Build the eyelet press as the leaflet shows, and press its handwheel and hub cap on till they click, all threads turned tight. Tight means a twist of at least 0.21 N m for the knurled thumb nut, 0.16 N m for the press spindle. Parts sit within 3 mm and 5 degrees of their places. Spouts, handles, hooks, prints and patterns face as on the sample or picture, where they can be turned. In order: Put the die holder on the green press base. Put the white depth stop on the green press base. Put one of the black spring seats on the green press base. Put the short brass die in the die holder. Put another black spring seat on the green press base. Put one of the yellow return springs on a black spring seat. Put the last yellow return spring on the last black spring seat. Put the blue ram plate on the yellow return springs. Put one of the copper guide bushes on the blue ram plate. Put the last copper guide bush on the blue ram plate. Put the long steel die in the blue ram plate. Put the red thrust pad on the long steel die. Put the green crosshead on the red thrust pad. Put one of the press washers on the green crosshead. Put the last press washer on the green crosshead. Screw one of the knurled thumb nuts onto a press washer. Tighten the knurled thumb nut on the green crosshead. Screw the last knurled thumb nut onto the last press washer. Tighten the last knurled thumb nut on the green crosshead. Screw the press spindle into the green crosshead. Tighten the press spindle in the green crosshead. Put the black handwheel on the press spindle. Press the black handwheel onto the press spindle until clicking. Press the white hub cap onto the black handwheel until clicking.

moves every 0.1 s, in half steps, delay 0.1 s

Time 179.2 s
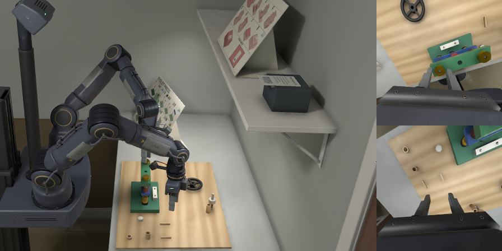C528 R513765597500600500516500599045e452668567 L481755656500600500472500404035e441669718

R561464553500458500500 L550494549500462500540
R566480557500460500500 L560504557500462500540
R569490561500460500500 L564512564500462500540
R570502563500460498500 L566518564500462500540
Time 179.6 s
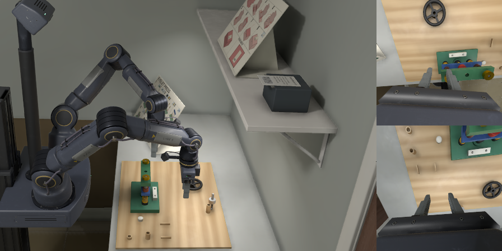C528 R525759607500600500487500599045e462675574 L492754666500600500499500400035e441671721

R569512561500460498500 L566524564500462500540
R568522557500460498500 L563528560500462500540
R566532556500460500500 L563530560500462500537
R561544553500460500500 L561534561500462498500
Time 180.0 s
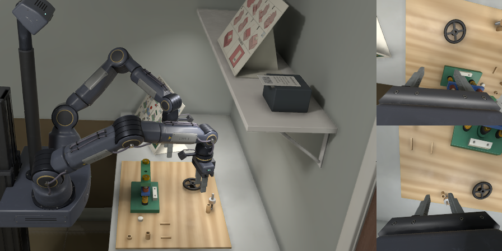C528 R538761618500600500462500593045e470685582 L504759677499600500522500402075e445675722

R553554546500460498500 L558538557501464498500
R542558535500460498500 L550542549502464500500
R526554522500462498500 L538540536500464500500
R513546511501466498500 L524536521500468498500
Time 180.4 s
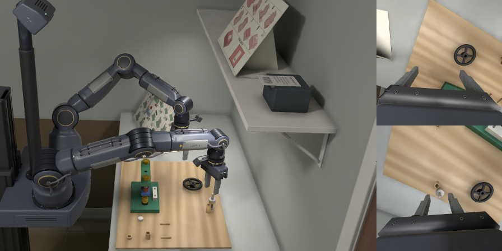C528 R550772628499600500437500578045e479703596 L516767689499600500547500412105e450682723

R505534503501472498500 L511528510501474498500
R500518498501484498500 L502516501502484500500
R498506499500494500500
hold
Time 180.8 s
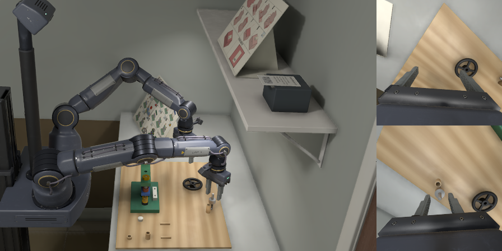C528 R552780630500600500423500564045e480709598 L519773692500600500563500422105e453685722

hold
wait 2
R497498497
L496498499
R497498497
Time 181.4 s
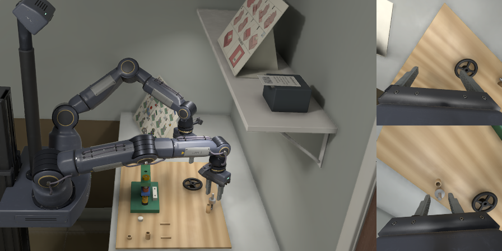C528 R552780630500600500423500564045e480710598 L520773692500600500563500422105e453685722

L498498499
hold
hold
R493508498
R491516498
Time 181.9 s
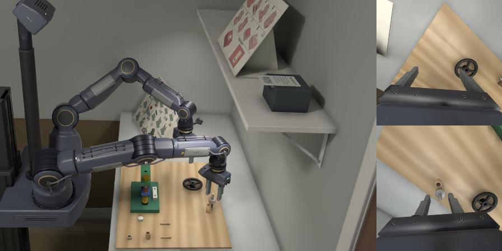C528 R552780629500600500423500564045e480709598 L519773691500600500563500422105e453685722

R493524498
R496526499500500500460
R498520500500500500460
R498508500500500500460
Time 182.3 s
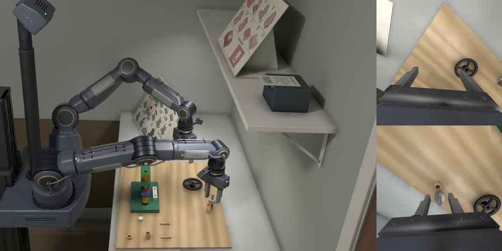C528 R551784629500600500423500564045e481710597 L519773691500600500563500422105e453685722

hold
R496500499
R496500499500500500466
hold
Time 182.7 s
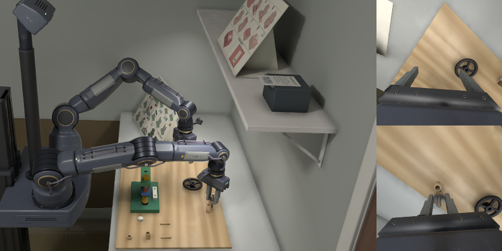C528 R551785629500600500423500564029e481711597 L519773691500600500563500422105e453685722

hold
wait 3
R498486499
R498468499
R498446499
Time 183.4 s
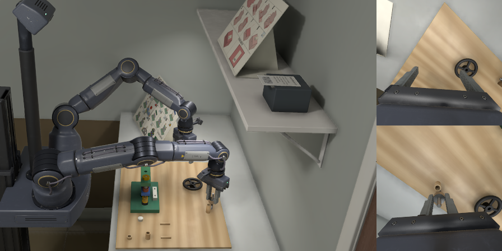C528 R551783629499600500423500564028e481710597 L519773691500600500563500422105e453685722

R496432499501498498500
R486424502500486498500
R474422503500472500500
R454428506500462502500e480442470
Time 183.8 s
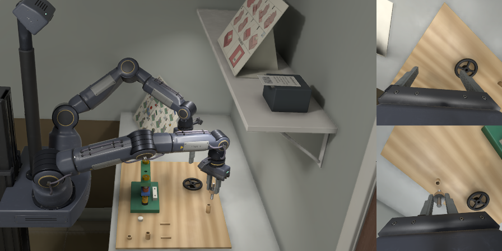C528 R549769630500600500417500556028e478701596 L519773691500600500563500422105e453685722

R438432508500460500500e473432457
R426442510500462500500
R420450512500464500500
R416456511500462502500
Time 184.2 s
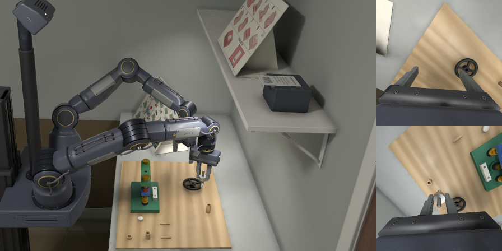C528 R537758631500600500406500535028e473690589 L519773691500600500563500422105e453685722

R412460512500462502500
R412466512500462500500
R413470514500462500500
R410472512500462502500
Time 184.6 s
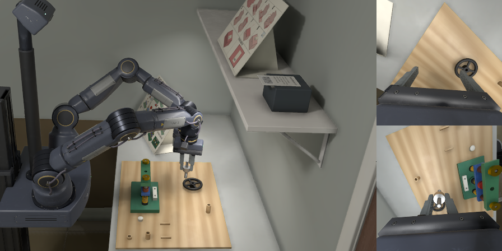C528 R518750634501600500400501505028e462675580 L519773691500600500563500422105e453685722

R408476513500462502500
R406480513500462500500
R408484513500462500500
R410488512500462502500
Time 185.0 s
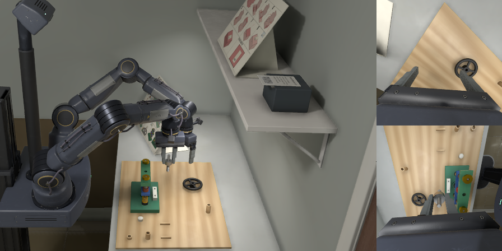C528 R501746637501600500402501481028e456669577 L519773691500600500563500422105e453685722

R414494512500464502500e477484483
R424502511500464500500e484490486
R438508509500464500500
R458516506500466500500
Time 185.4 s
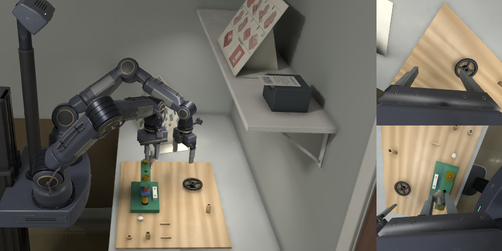C528 R485746639500600500410500456028e450665573 L519773691500600500563500422105e453685722

R478518503500474500500
R490514501500484502500
hold
hold
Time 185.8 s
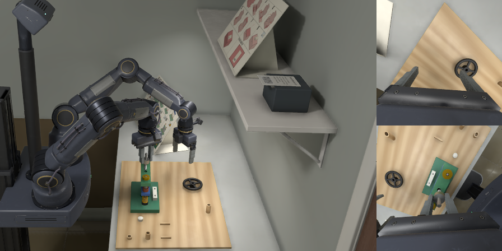C528 R481749640499600500418500442028e450665572 L519773691500600500563500422105e453685722

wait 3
R500498500
hold
hold
R498498499500500498500
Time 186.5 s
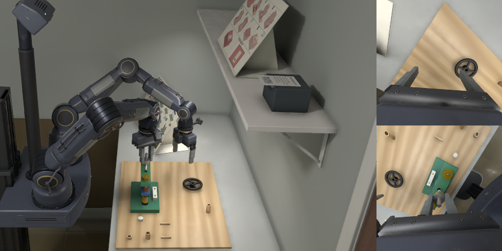C528 R481749640499600500418500442028e451665572 L519773691500600500563500422105e453685722

hold
R498500500
R500504500
R500508500
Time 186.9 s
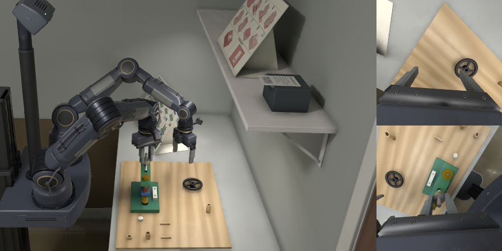C528 R481749640500600500418500442028e450665573 L519773691500600500563500422105e453685722

R500512498
R498516499
R498526499
R498534499
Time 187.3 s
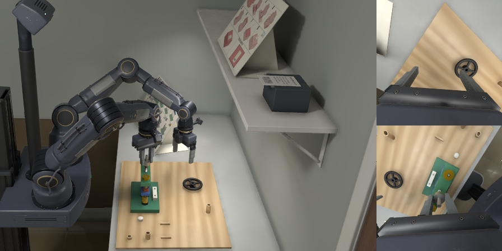C528 R481752640500600500418500442028e451666573 L519773691500600500563500422105e453685722

R498532499
R498520500
R498510500
hold
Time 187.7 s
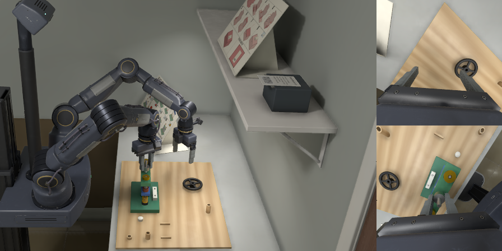C528 R481758640500600500418500442028e454667574 L519773691500600500563500422105e453685722

hold
R500502500500544500500
R498502500500588500500
R498502500500610500500
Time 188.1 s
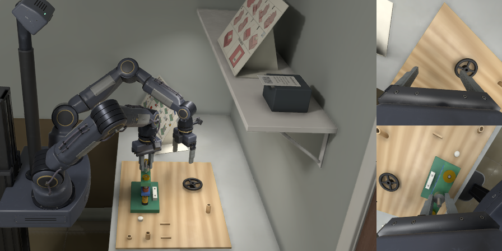C528 R481758640500600500413500451028e453667575 L519773691500600500563500422105e453685722

R498502499500614500500
R498502499500614500500
R498502499500614500500e488486518
R498502500500614500500
